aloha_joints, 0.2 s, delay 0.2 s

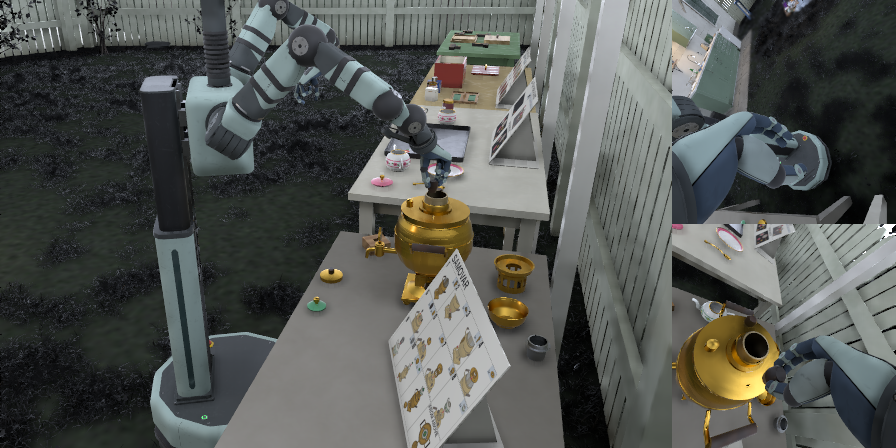R joints 144 12 -30 91 -40 -22 -28, 556 -337 1052, -2 0 -100, 91 41 -2, 18, tips 13 25 104, 19 56 105, 5 56 105, -8 36 47. L joints 153 9 -24 99 37 -77 122, 349 430 1076, 14 0 -99, 99 5 14, 35, tips 13 -15 104, 20 -63 105, 6 -63 106, -8 -33 55. Torso joints 731. Base. Camera 90 -1658 1611, 15 89 -44, 99 -17 0
[2.673, 0.157, -0.423, 1.734, 0.640, -1.345, 2.134, 0.44, 0.013, -0.015, 0.104, 0.020, -0.063, 0.105, 0.006, -0.063, 0.106, -0.008, -0.033, 0.055, 2.521, 0.210, -0.521, 1.587, -0.703, -0.388, -0.481, 0.22, 0.013, 0.025, 0.104, 0.019, 0.056, 0.105, 0.005, 0.056, 0.105, -0.008, 0.036, 0.047, 0.731, 0.000, 0.000, 0.000]

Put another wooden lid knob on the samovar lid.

[2.673, 0.158, -0.423, 1.735, 0.640, -1.345, 2.134, 0.44, 0.013, -0.015, 0.104, 0.020, -0.063, 0.105, 0.006, -0.063, 0.106, -0.008, -0.034, 0.054, 2.428, 0.226, -0.505, 1.617, -0.690, -0.278, -0.535, 0.04, 0.015, 0.049, 0.094, 0.018, 0.043, 0.101, 0.005, 0.043, 0.100, -0.008, 0.035, 0.048, 0.731, 0.000, 0.000, 0.000]
